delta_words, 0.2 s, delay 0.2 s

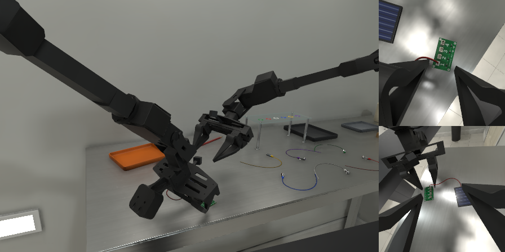R 47 249 558, -56 60 -57, -73 -2 68, 66. L 25 329 461, 30 90 31, 69 2 -72, 43. Camera 341, 1 30 95, 100 -3 0

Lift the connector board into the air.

R right 0 tipaway 0 L right 2 near 1 tipaway 0 close 10
